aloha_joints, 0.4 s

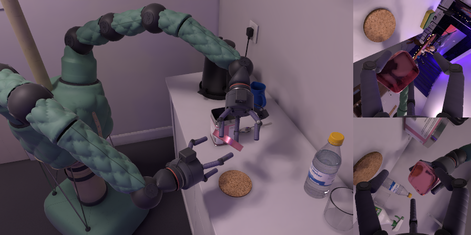R joints 5 66 9 53 76 63 -104, 762 25 110, 31 94 -14, -85 33 41, 102. L joints 6 65 -3 52 50 56 -131, 801 67 146, 36 -81 -47, 89 16 42, 95. Torso joints 148. Camera 1000 -475 687, -47 63 -62, 83 56 -6
[0.112, 1.126, -0.057, 0.916, 0.871, 0.984, -2.281, 0.93, 0.091, 1.149, 0.163, 0.928, 1.331, 1.094, -1.813, 1.00, 0.148]

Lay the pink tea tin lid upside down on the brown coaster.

[0.112, 1.126, -0.057, 0.915, 0.870, 0.985, -2.280, 0.83, 0.043, 1.210, 0.154, 0.868, 1.363, 1.055, -1.805, 1.00, 0.148]
